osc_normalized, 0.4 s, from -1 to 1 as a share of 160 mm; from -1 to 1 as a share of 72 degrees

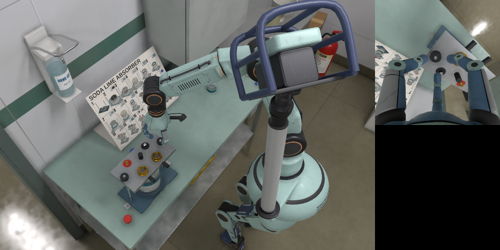R 353 281 260, 0 0 -100, -14 99 0, 45, tips 0 -31 146, 26 15 147, -27 16 147. Base. Camera -167 767 1283, 37 -47 -80, -78 -62 0

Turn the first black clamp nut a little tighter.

[0.003, -0.028, -0.152, 0.000, 0.001, 0.006, 0.37, 0.000, 0.000, 0.000, 0.000, 0.000, 0.000, 0.000, 0.000, 0.000, 0.000, 0.000, 0.000]
